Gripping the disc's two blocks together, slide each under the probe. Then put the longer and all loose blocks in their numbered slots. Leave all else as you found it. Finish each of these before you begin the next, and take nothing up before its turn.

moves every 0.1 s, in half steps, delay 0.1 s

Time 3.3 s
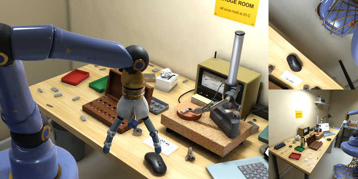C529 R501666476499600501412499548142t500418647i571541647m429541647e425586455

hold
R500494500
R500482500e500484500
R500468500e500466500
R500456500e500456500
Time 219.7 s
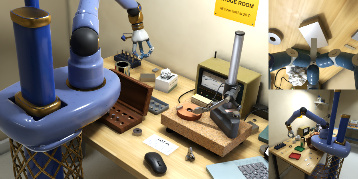C529 R521703703525594476580494559008t500487632i511507632m491505631e460598669

R477422415481528464500i499496499
R476424417484526465500
R478432423487522466500
R481440431487520470500e430498474
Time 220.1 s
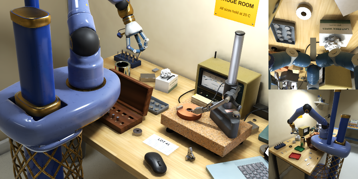C529 R516687684540583461587479544008t500487632i511506633m491505631e442591662

R487454451490514478500
R492470469493510483500
R496484483
hold
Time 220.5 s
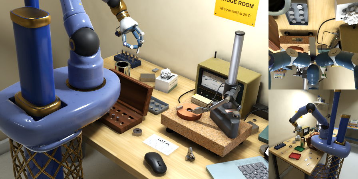C529 R513676672549573452587466536008t500487633i512506633m491505631e431589657

hold
hold
hold
hold
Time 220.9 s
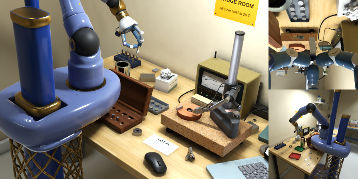C529 R513676672549572450587465536008t500487633i512506633m491505631e430590657

B493499500
B480497500
R497498495 B465496500
B454494500
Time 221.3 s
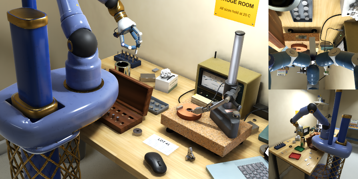C529 R510676667549572450587465536008t500487633i512506633m491505631e428590654

B447493501
B442492501
B442492500
B447493500
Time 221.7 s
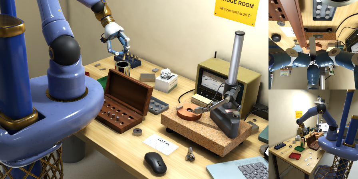C529 R495676648549572450587465536008t500487633i512506633m491505631e414590636

B455494500
B466496500
B480498500
hold
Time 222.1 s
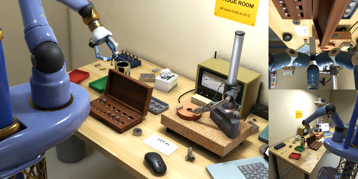C529 R484676634549572451587465536008t500487633i512506633m491505631e401590621

hold
hold
hold
hold
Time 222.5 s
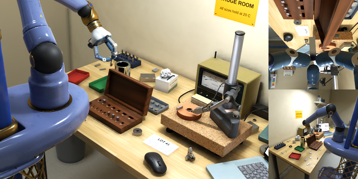C529 R483676634549572450587465536008t500487633i512506633m491505631e400590620

hold
R497516485
R493536471i497497497
R488556457
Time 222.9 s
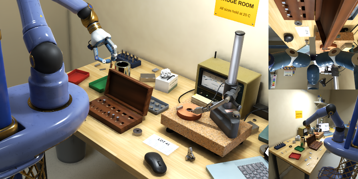C529 R483678632549572450587465536008t500487633i512506633m491505631e400590620

R487572444
R486582435
R484586432
R482580437
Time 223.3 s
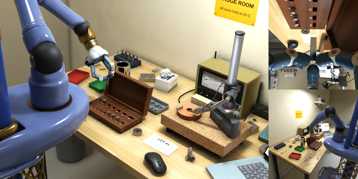C529 R480695620550571450586465536008t500487633i511506632m491505631e397595622

R484570443
R488558457
R494544473
R497536485
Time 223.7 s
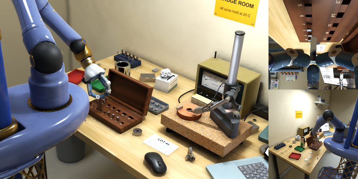C529 R477709609550571450586465536008t500487633i511506632m491505631e395602626

R497532492
R499530498
R500528500
R500516500
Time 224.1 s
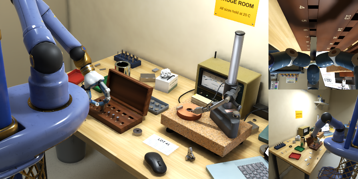C529 R477716608550571450586465536008t500487633i511506632m491505631e396608630

R500504500
R500500500501500502500
hold
R500500500501500502500
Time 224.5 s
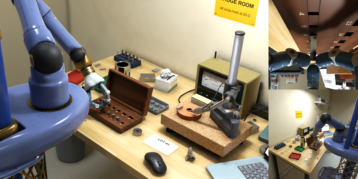C529 R477717608549572450587465536008t500487633i511506632m491505631e397609631

R500500500502502506500
R499500503502502511500
R501502502501502509500
R500504500
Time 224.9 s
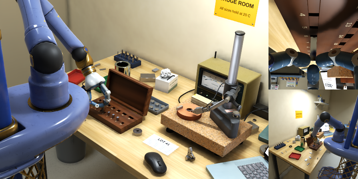C529 R477718608545574451589469535008t500487633i511506632m491505631e400607631

R502504496501500502500i499497499
R506504494
R507504493
hold
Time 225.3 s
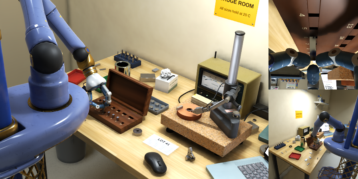C529 R478719607544575451589470534008t500487633i512506633m491505631e402606632

R502500499
hold
hold
hold
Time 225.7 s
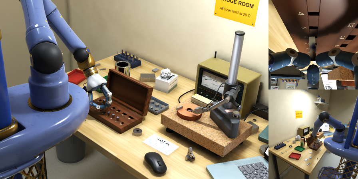C529 R478719607544575451589470534008t500487633i512506633m491505631e403607632

R500498500
R500496500
R497494502498500497500
R493494504497500492500
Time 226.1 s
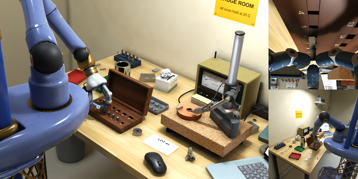C529 R478718607544575451589470534008t500487633i512506633m491505631e403606632

R492496506496500491500
R493498504496500491500
R497500502
R500504500
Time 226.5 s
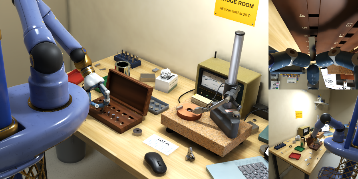C529 R477718608549571449587465535008t500487633i512506633m491505631e397610631

R504506495
R507506493
R507504493
R506502494
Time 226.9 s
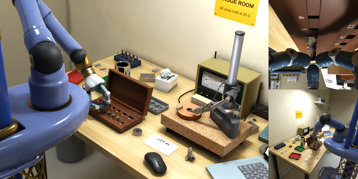C529 R478719607549571449587465535008t500487633i512506633m491505631e397611632

hold
hold
hold
R500498500
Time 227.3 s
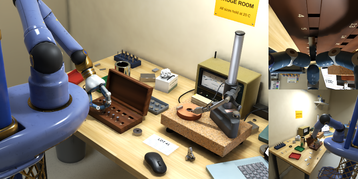C529 R478719606549571449587465535008t500487633i512506633m491505631e398611632

R498494501499500498500
R495494503498500494500i497498498
R493496507498502487500
R493496507498504482500
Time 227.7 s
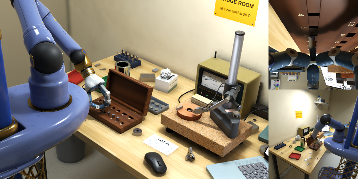C529 R477718607551569448586463535008t500487633i512506633m491505631e396612631

R493496507498502482500
R496500505
R498502501
R500504500
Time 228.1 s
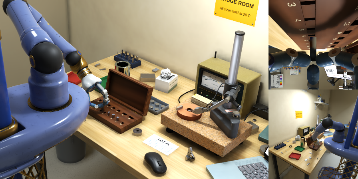C529 R476717608557563447582455535008t500487633i511506633m491505631e388618630

R502504499
R506504494
R509504489
R508502490500502500500
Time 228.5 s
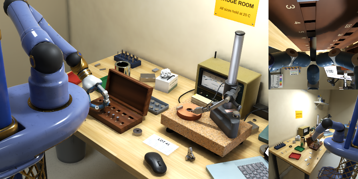C529 R477718608557563447582455535008t500487633i511506633m491505631e388619630

R505502497
hold
R502500499
hold
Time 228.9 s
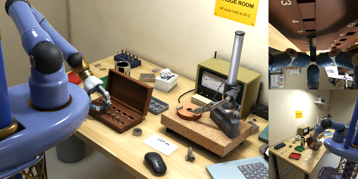C529 R478719607556563446583455534008t500487633i511507633m491505631e390619631

hold
R500498500
R498496501
R495494503498498501500
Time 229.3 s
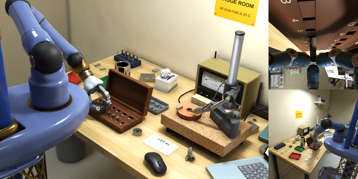C529 R478719607556563446583455534008t500487633i511507633m491505631e390619631

R493494507495494503500
R492496510495494503500
R493498507496496505500
R496502505
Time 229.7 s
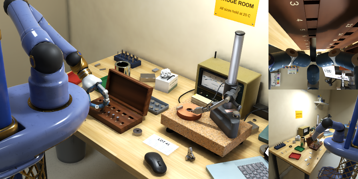C529 R477718608557563447582458538008t500487633i511507633m491505631e389618630

R498504501
R503504498
R506504494
R507504493
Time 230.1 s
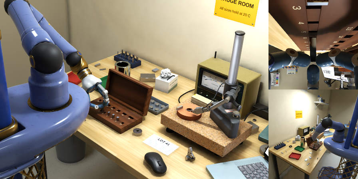C529 R477718608556563447583459539008t500487633i511507633m491505631e389618630

R506502494
R504502495
R504502495500498500500
hold
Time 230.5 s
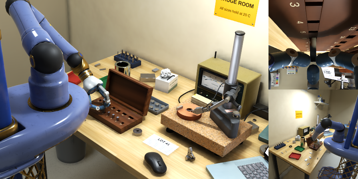C529 R478719607556563447583459539008t500487633i511507633m491505631e390619631

hold
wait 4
R499500498
hold
hold
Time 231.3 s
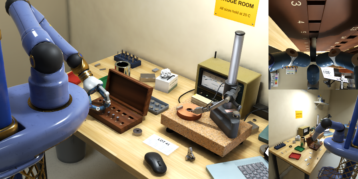C529 R478719607557563447582459539008t500487633i511507633m491505631e390619631

hold
R502498499
hold
R502500499
hold
